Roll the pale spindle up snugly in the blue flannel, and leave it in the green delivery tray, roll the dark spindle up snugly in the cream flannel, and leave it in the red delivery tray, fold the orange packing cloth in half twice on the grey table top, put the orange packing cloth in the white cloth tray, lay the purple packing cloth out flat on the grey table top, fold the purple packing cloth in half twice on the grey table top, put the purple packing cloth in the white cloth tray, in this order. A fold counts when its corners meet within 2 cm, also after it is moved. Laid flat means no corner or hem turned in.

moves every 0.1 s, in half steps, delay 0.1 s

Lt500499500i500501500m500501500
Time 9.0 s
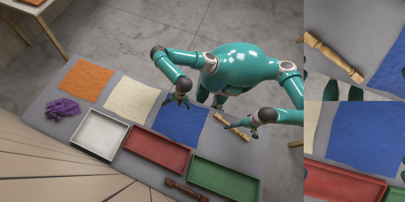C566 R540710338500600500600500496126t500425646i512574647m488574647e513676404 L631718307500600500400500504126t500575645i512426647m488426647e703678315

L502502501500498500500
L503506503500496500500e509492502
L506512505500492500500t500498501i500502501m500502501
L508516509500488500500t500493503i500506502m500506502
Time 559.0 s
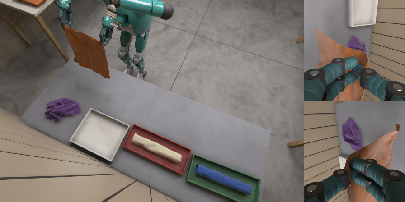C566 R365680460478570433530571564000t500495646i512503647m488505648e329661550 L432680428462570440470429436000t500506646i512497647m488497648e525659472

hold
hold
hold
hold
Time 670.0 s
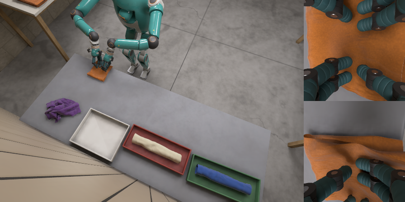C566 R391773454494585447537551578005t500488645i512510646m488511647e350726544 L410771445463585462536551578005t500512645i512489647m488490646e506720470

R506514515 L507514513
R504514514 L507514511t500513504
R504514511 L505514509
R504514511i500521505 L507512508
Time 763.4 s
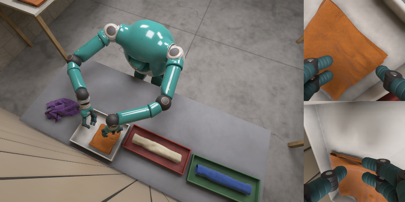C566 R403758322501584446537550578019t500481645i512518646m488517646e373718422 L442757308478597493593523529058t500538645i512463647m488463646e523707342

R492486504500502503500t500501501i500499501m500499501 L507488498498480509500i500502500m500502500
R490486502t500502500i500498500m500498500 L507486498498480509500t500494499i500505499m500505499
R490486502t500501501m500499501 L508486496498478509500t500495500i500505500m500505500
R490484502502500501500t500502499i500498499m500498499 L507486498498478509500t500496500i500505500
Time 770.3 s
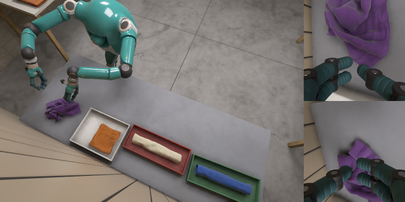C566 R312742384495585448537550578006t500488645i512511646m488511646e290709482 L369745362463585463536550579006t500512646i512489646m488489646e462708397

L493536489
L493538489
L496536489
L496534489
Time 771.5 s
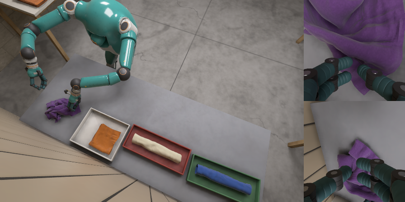C566 R312742384495585448537550578006t500488645i512511646m488511646e290709482 L365768355463585463537550578006t500512646i512489646m488489646e458720399

L497516497
hold
hold
hold
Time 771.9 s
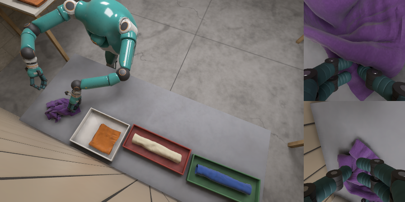C566 R312742384495585448537550578006t500488645i512511646m488511646e290709482 L365771354463585463537550578006t500512646i512489646m488489646e457722400

L501500498
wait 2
L498502499
hold
L498504499
hold
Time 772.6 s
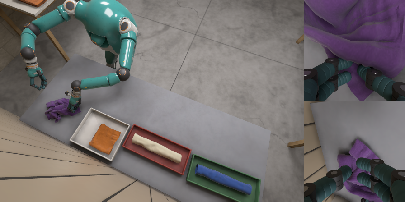C566 R312742384495585448537550578006t500488645i512511646m488511646e290709482 L365771354463585463537550578006t500512646i512489646m488489646e457722400

L498504499
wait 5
L498504499
hold
L500502500t500502501
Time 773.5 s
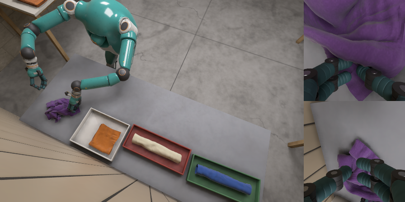C566 R312742384495585448536550578006t500488645i512511646m488511646e290709482 L364772354463585463537550578005t500511645i512489646m488489646e456722400

hold
Lt500503501
hold
hold
Lt500504501
L498502499
hold
Lt500504502
L500504500t500504502
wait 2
L500504503t500505502
L503504505
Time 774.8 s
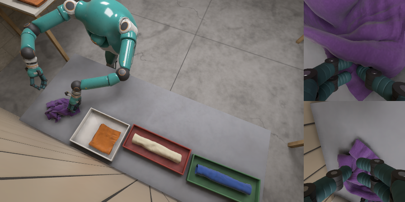C566 R312742384495585448536550578006t500488645i512511646m488511646e290709482 L364772354463585463537550578005t500511645i512489646m488489646e456722400

L507504511
L510506516
L514508521
L517512524t500506502
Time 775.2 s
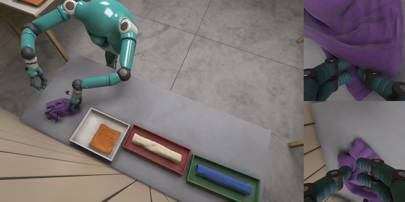C566 R312742384495585448537550578006t500488645i512511646m488511646e290709482 L365772356463585463537550578005t500511645i512489646m488489646e458722400

L517514527t500507503
L517514527
L517516527t500510504
L519518528t500512504
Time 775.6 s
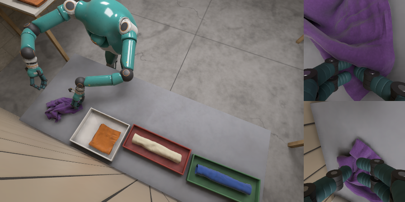C566 R312742384495585448537550578006t500488645i512511646m488511646e290709482 L369773362463585462537551578001t500507644i512489646m488489646e463724400

L520518529t500514505
L520520529t500515506
L519520528t500517506
L520520529t500519507
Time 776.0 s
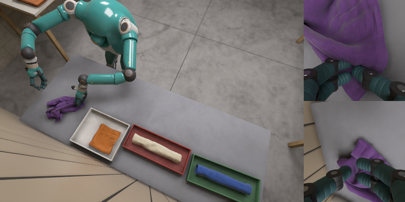C566 R312742384495585448537550578006t500488645i512511646m488511646e290709482 L372773367462584462537551578000t500504642i512489646m488489646e467725400

L522522530t500521507
L522524530t500523507
L520526529t500524508
L520526526t500526508
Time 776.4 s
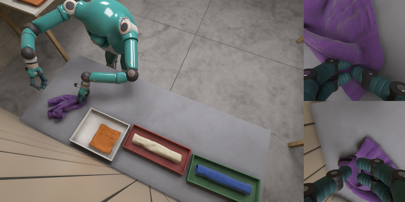C566 R312742384495585448537550578006t500488645i512511646m488511646e290709482 L375774373462584462537552577000t500504641i512489646m488489646e471726401

L518526522t500528509
L516526518t500530509
L511526514t500532509
Lt500533509
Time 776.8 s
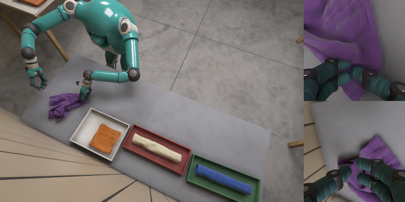C566 R312742384495585448537550578006t500488645i512511646m488511646e290709482 L377774376462584462537552577000t500504641i512489646m488489646e474727402

L508526506t500534509
Lt500535509
Lt500535509
R500502500 Lt500536509
R502506501 Lt500536509
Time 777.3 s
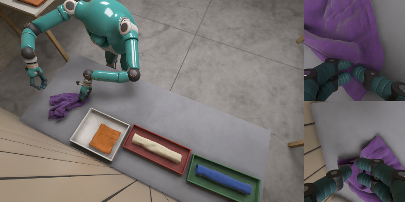C566 R312742384495585448536550578006t500488645i512511646m488511646e290709482 L378773376462584462537552577000t500506642i512489646m488489646e474727402

R502510504 L506528505t500537509
R502514507 Lt500538508
R502520510 L507528508t500538508
R504524511 L507528508
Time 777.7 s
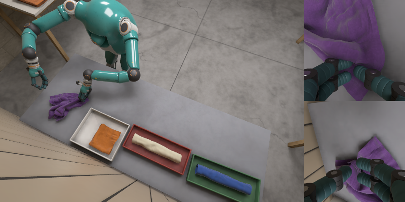C566 R313745385495585448536550578006t500488645i512511646m488511646e289710483 L377773376462584461537552577002t500508643i512489646m488489646e474726401

R506524512 L507528508t500537508
R506524512 L508526506t500537508
R504526514
R504526514 L506526505
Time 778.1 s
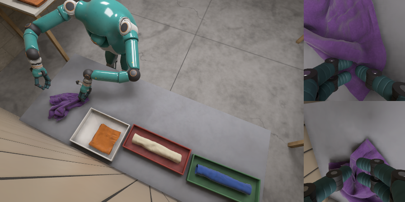C566 R314750389495585448536550578006t500488645i512511646m488511646e288712485 L378772376462584462537552577004t500510644i512489646m488489646e474726401

R504524514
R504520511500502500500 Lt500535506
R504516508 L507526508t500534506
R502514504
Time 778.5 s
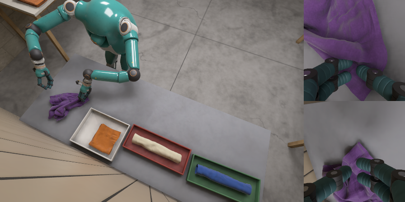C566 R315754392494585448537551578006t500488645i512511646m488511646e287715488 L378772376462584462537552577005t500511645i512489646m488489646e474726401

R502508501
R500504500 Lt500532505
R500502500
Lt500531505
Lt500529506
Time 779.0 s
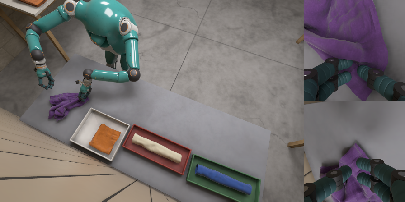C566 R315756392494585448537550578006t500488645i512511646m488511646e287715489 L378772377462584462537552577006t500513644i512489646m488489646e474726401

hold
Lt500528506
R500502497 Lt500527506
hold
Lt500526506
Lt500525506
hold
Lt500524507
R502502494501498498500
R506504487501494498500 Lt500524507
R508506481500492497500 L505524504
